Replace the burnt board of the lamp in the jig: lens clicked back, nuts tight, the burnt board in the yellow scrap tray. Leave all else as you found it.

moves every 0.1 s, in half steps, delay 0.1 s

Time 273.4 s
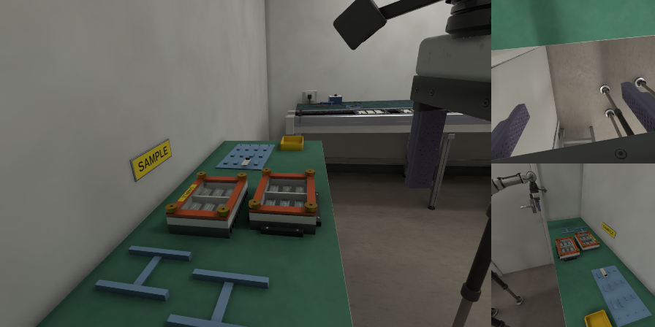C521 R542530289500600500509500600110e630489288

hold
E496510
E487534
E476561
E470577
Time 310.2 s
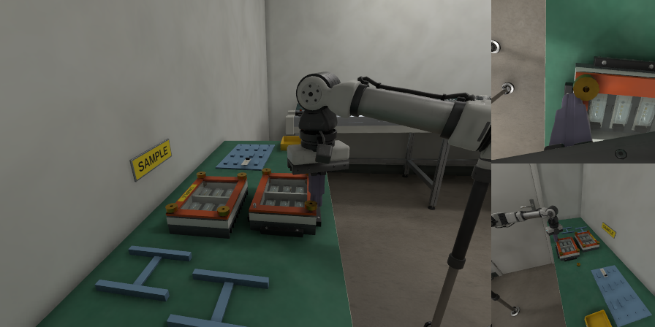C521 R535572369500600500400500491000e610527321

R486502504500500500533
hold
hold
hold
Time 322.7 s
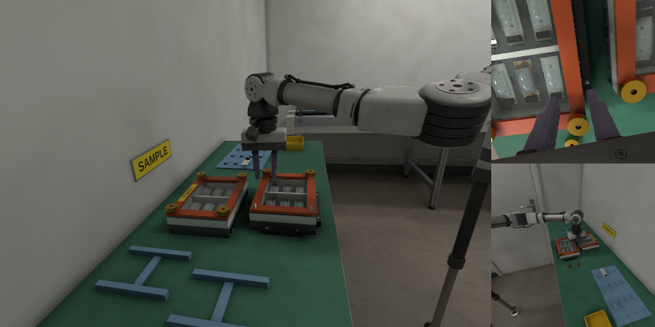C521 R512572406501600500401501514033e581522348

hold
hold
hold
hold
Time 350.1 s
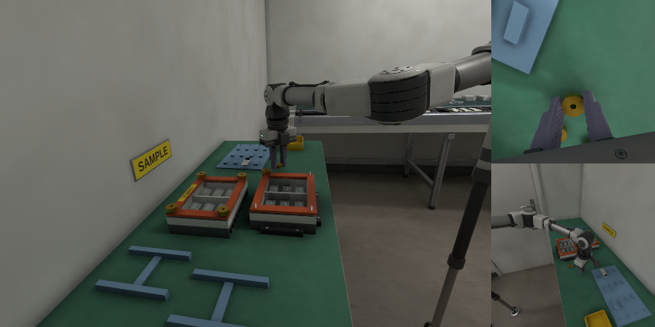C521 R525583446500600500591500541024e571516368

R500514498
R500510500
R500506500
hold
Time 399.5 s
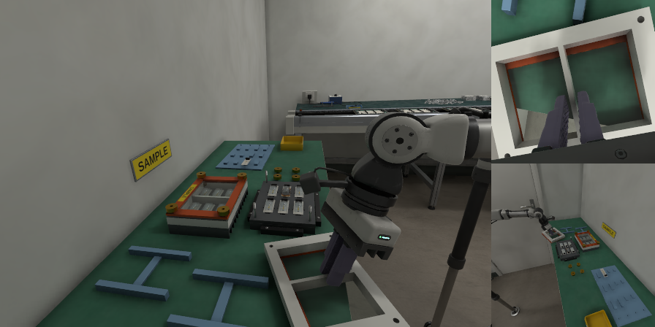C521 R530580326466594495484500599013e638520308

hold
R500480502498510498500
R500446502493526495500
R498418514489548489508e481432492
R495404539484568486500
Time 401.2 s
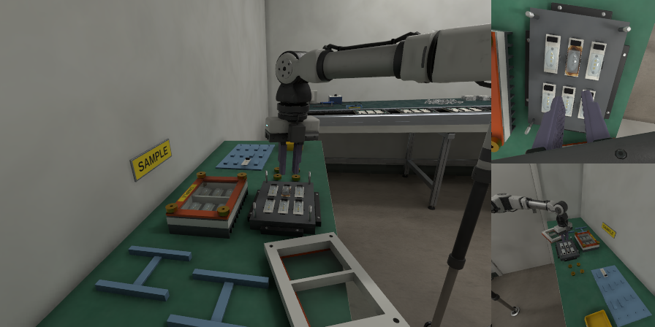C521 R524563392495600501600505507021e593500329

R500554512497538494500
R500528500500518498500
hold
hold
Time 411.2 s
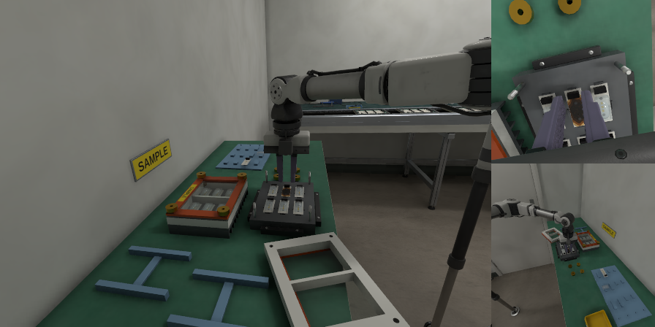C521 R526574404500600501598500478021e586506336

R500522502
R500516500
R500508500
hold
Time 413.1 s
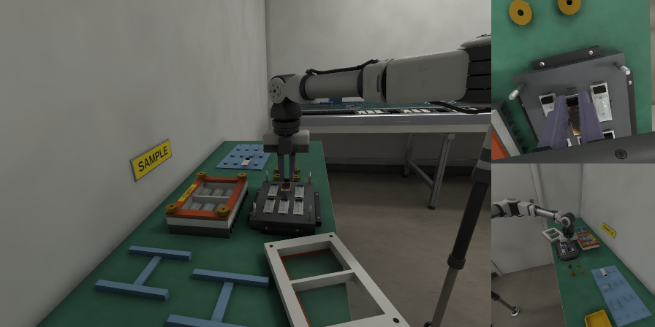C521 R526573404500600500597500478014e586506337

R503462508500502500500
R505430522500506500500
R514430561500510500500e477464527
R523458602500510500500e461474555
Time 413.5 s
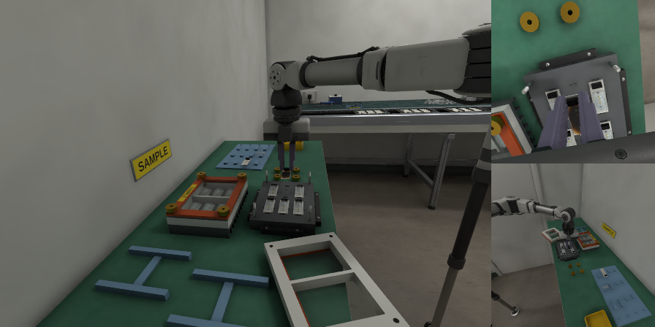C521 R526564407500600500597500475014e585502338

R528482627500510500500e453490571
R529496633500510500500e452500583
R532500635500510500500e453502591
R532502635500510500500e458504596
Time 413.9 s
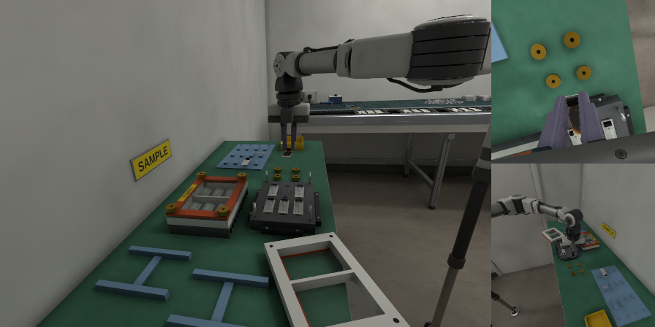C521 R532561433500600499595499468014e576499351

R530502635502510500500e463498604
R530502635502510500500
R531500633500508502500
R532500635500508502500e483504615
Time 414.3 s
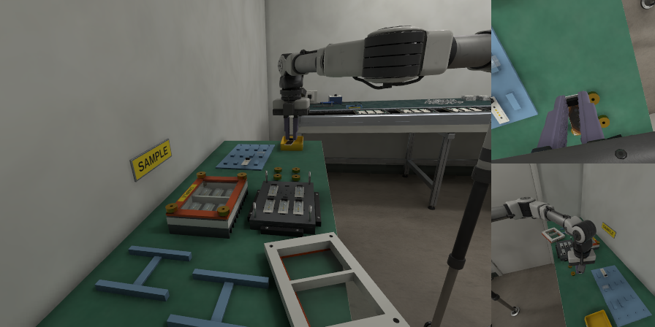C521 R538561461501600499592499461014e568499373

R532502635502510500500e487502621
R529502633502510500500e498502623
R529502633502510500500e508504624
R531502633502510502500e516502627
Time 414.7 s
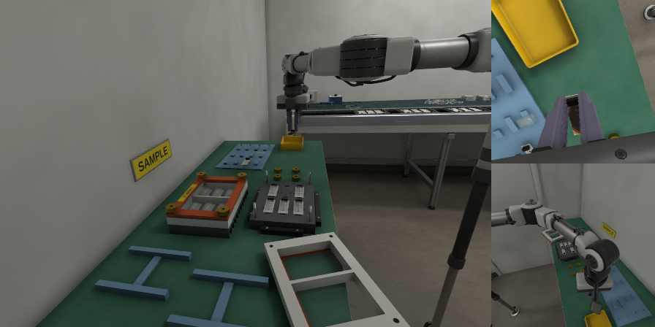C521 R545562488501600499590499455014e565500398

R531514629500510502500e528508623
R527530615500510502500e533514617
R516552577502508500500e526524579
R504564534502506502500
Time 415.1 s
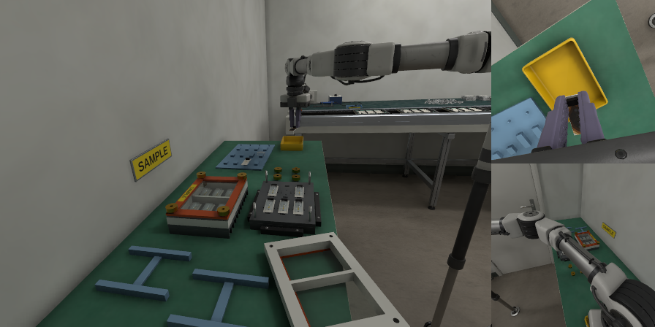C521 R551566514500600499586499449014e571502424

R499546506
hold
hold
hold
hold
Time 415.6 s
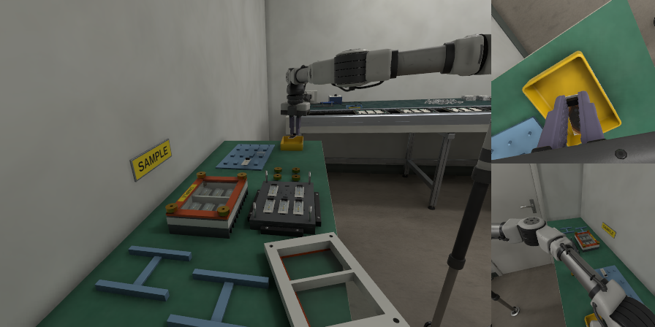C521 R551574516500600500585500448014e572506428

hold
R498500498
hold
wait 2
R499518504500502498500e505506509
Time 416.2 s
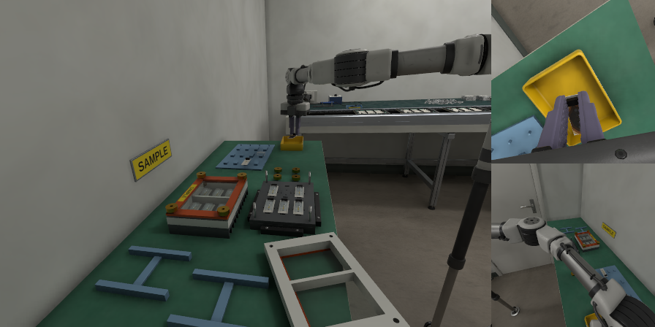C521 R551574515500600500585500448014e572506428

R499536506e507512511
R499546506
R500544502
R500530500
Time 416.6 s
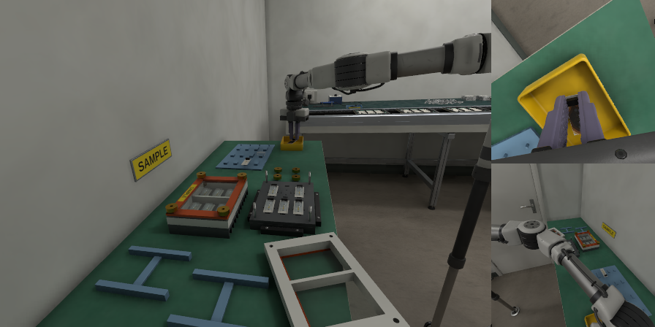C521 R551581516501600499585499447014e574508430

R500518500
R500508500
hold
R500502500
hold
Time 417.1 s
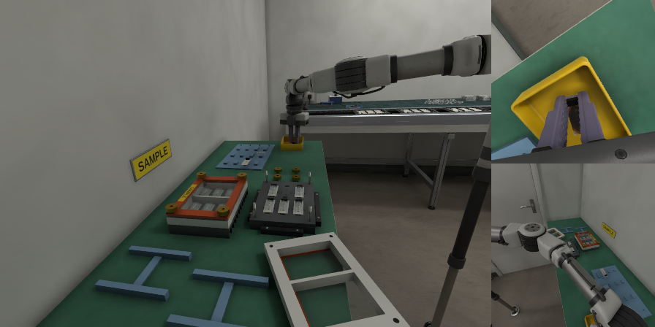C521 R551584516501600500585499447014e574511431

R500502500500500500510
R500502500500500500505
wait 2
R500496500
R500466500500498500500
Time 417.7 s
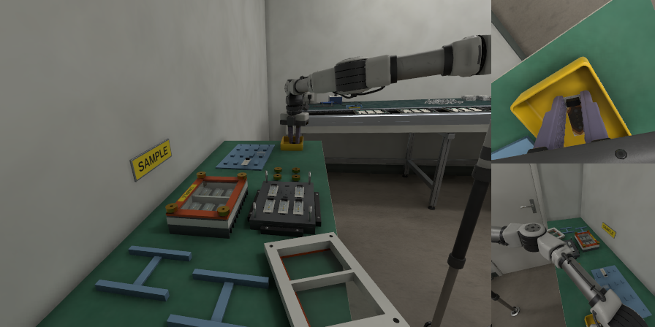C521 R551584516501600499585499447019e574511431

R498434496502494500505
R482412484502490500500e485452480
R463414466500488500500
R438444443500488500500
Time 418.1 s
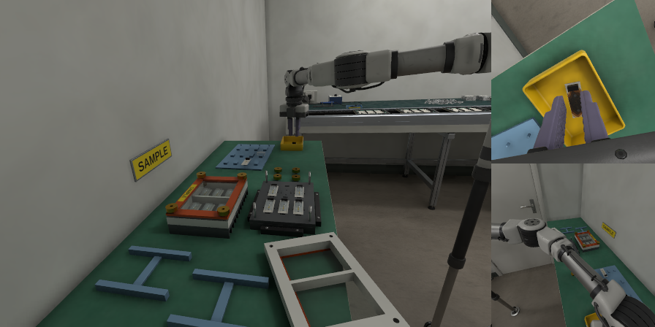C521 R549573515501600500587500450019e572506428

R420478428500490500500
R407500417498490500500e485496447
R407502417498490500500e488496455
R409502417500490500500e489498459
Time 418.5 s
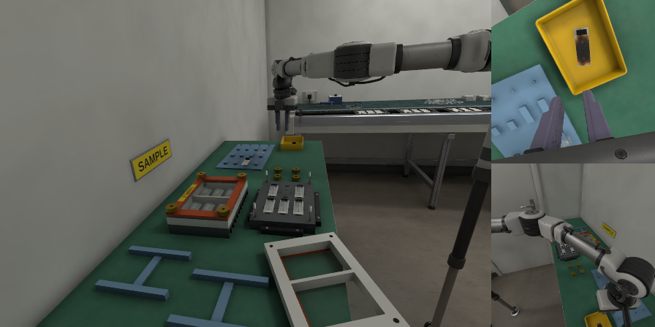C521 R534566501500600500590500457024e569502418

R409504417500490500500e491500465
R407504417500490500500
R409504419500490500500
R414512424500490502500
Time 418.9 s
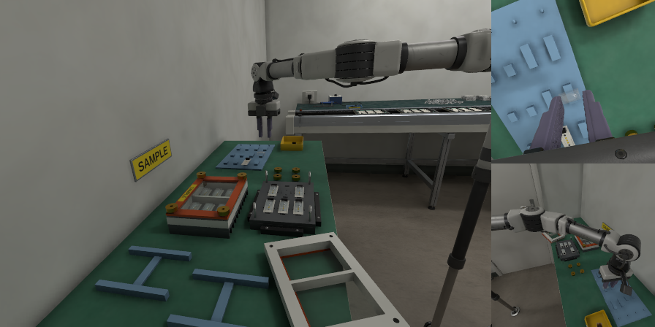C521 R515567484501600500593499464024e567502411

R425530433500490502500
R452550458500492500500
R477558481500494500500
R496540497498496502500e503516508
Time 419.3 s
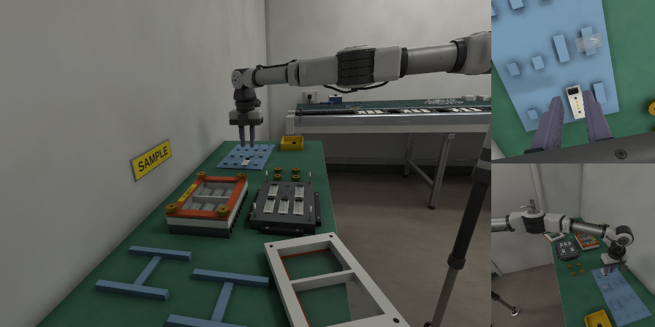C521 R500572470501600500596499470024e567506411

Re500500502
R500500502
hold
hold
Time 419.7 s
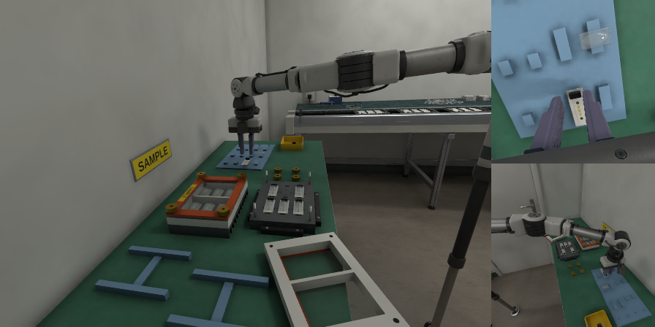C521 R499577470500600500596500472024e568507412

hold
hold
hold
R502500500
hold
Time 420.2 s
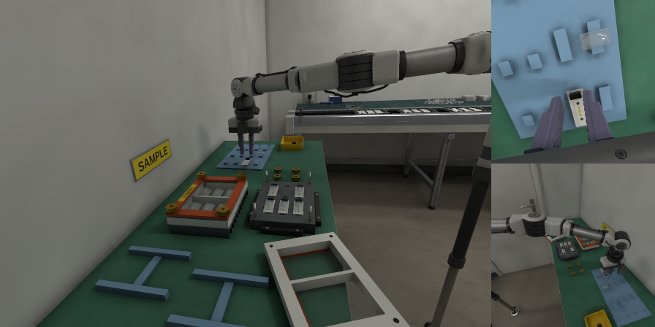C521 R499577470500600500596500472024e568508412

hold
hold
R502512498502498500500
R501522496
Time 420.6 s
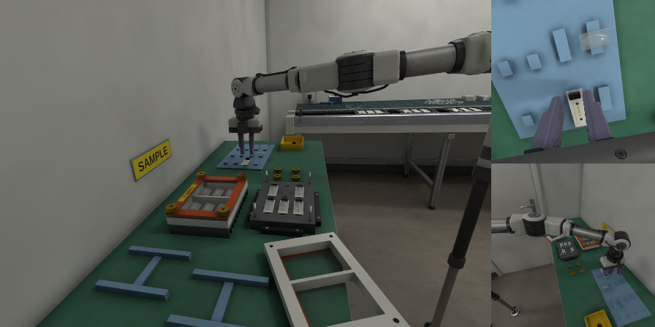C521 R500578470500600500596500472024e568508412

R501524496
R500516500
hold
hold
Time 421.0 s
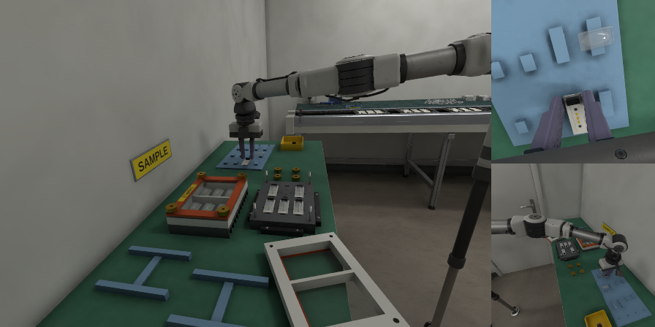C521 R500582470500600501596500473024e568510411

R500500500
R500500500500500500476
hold
hold
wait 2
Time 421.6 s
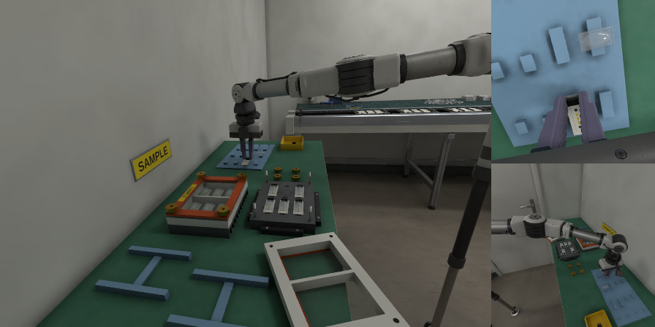C521 R500582470500600501596500473014e568510411

hold
R500498500
R500492500
R500482500
R500470500
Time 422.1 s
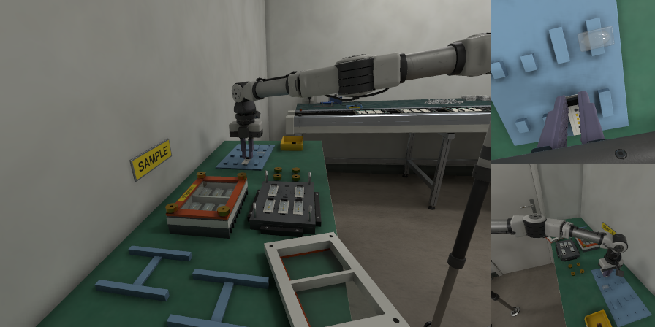C521 R500581470500600500596500473014e568510411

R500472500
R500484500
hold
hold
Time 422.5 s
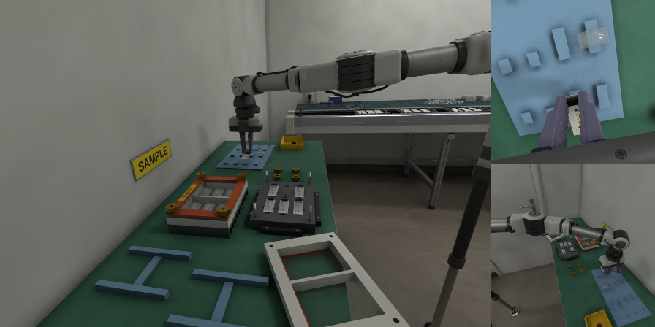C521 R500576470500600500596500473014e567507410

hold
hold
hold
R500502500
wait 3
R503464494
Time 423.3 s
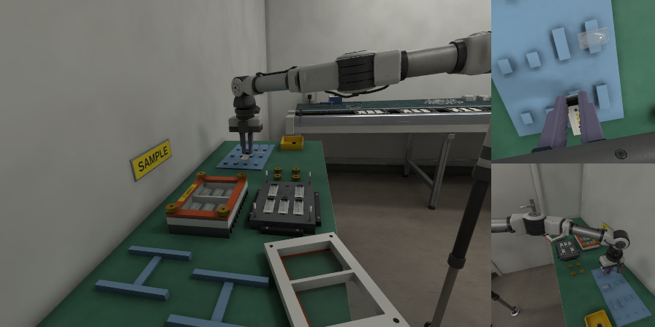C521 R500577470500600501596500473014e567508410

R508430483500498500500e491462461
R521428443e486456407
R538454404500498498500
R547480377
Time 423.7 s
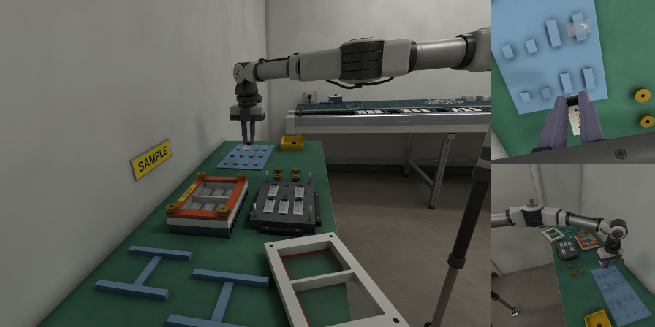C521 R503565462499600500597501474014e566502401

R548490371500498498500e515490351
R552500368498498498500e526492359
R552500370e537494368
R552502370499498496500e546500375
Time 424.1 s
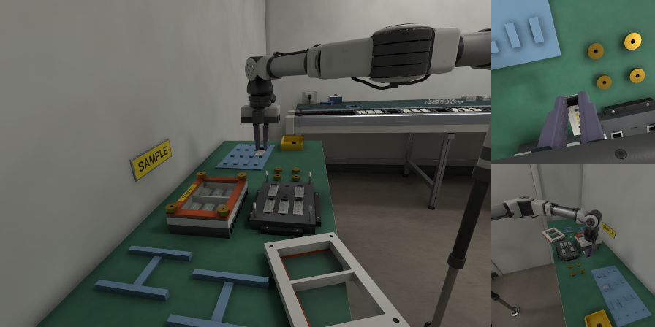C521 R513562436499600500597501475014e569499369

R550502371e557500380
R548516375500496498500e561504391
R542534390
R527556428
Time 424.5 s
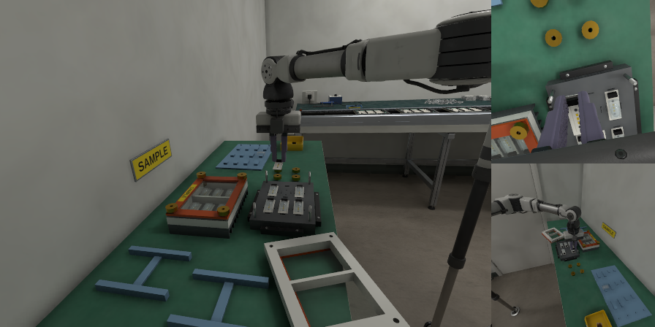C521 R523564411500600500597500477014e580499344

R512566468
R503548492
R500518498
hold
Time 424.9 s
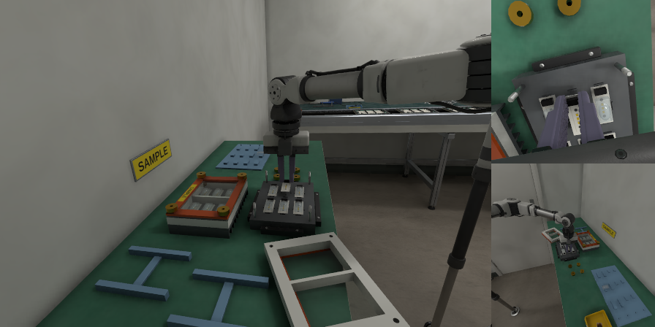C521 R526574404500600501597500477014e586505337

hold
R500508500498498500500
R500514500
R500516500
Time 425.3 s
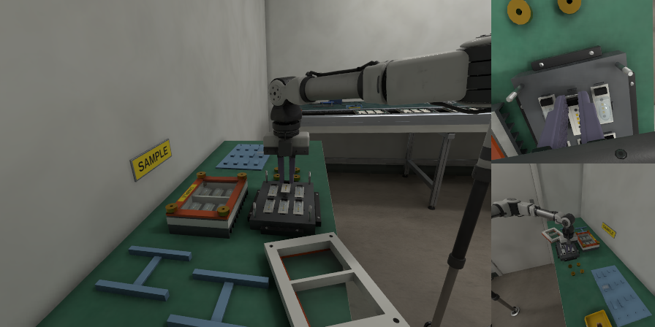C521 R526575404500600500598500478014e586505337

R500512500
R500508500
R500506500
hold
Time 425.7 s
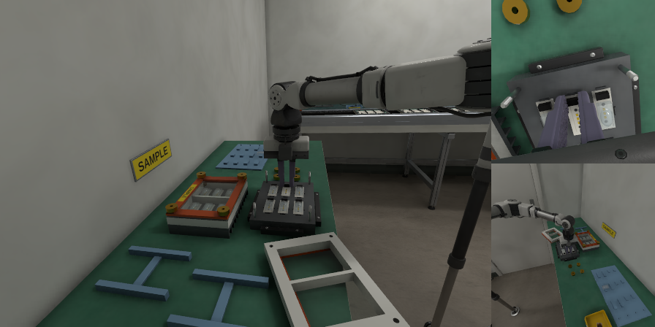C521 R526578404500600500598500478014e586507337

hold
R500502500500500500510
R500502500500500500506
hold
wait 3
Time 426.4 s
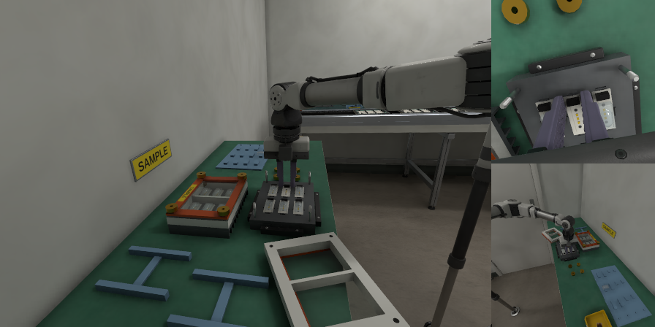C521 R526578404500600500598500478024e586507337

R500494500500496500500e502490498
R500462502500484500500e500476498
R500430512500468500506e493462505
R494422547500450500500e476464529
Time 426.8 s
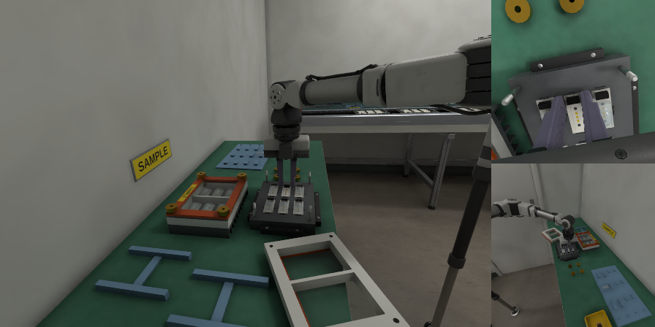C521 R526575404500600500598500483020e586505337

R487434586500440500500e459468556
R481462615500440500500
R480490628500444500500
R479502634500446502500e446502610
